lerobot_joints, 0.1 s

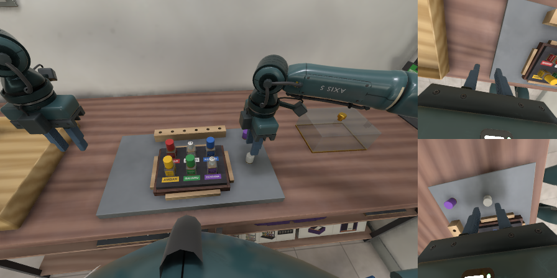R joints 89 43 -91 106 -91 88 -28, 443 -165 94, 0 0 -100, -100 -2 0, 34. L joints 94 61 -86 110 -86 96 -134, 429 278 160, 1 0 -100, -6 -100 0, 34. Torso joints 342. Base. Camera 110 -8 471, 70 -7 -71, -10 -99 0
{"right_j1.pos": 88.8, "right_j2.pos": 42.9, "right_j3.pos": -91.1, "right_j4.pos": 106.2, "right_j5.pos": -91.3, "right_j6.pos": 88.1, "right_j7.pos": -27.8, "right_grip.pos": 31, "left_j1.pos": 94.4, "left_j2.pos": 60.8, "left_j3.pos": -85.9, "left_j4.pos": 109.6, "left_j5.pos": -85.6, "left_j6.pos": 96.4, "left_j7.pos": -134.2, "left_grip.pos": 31, "t1.pos": 341.5, "forward.pos": 0.0, "left.pos": 0.0, "turn_left.pos": 0.0}

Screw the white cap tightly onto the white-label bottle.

{"right_j1.pos": 86.8, "right_j2.pos": 42.8, "right_j3.pos": -92.2, "right_j4.pos": 105.9, "right_j5.pos": -93.4, "right_j6.pos": 86.1, "right_j7.pos": -34.1, "right_grip.pos": 31, "left_j1.pos": 94.5, "left_j2.pos": 60.8, "left_j3.pos": -85.9, "left_j4.pos": 109.6, "left_j5.pos": -85.6, "left_j6.pos": 96.4, "left_j7.pos": -134.2, "left_grip.pos": 31, "t1.pos": 341.6, "forward.pos": 0.0, "left.pos": -0.1, "turn_left.pos": 0.0}
